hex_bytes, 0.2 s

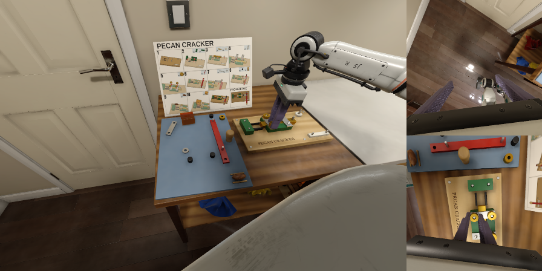R 267 381 438, 0 100 0, 5 0 100, 24. L -440 251 -12, 0 100 1, 66 0 76, 128. Base. Head -29 46. Camera 442, 0 72 70, 100 0 0

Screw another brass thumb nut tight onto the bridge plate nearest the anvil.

80380280480080085EB20800800800800800800000800800800800800
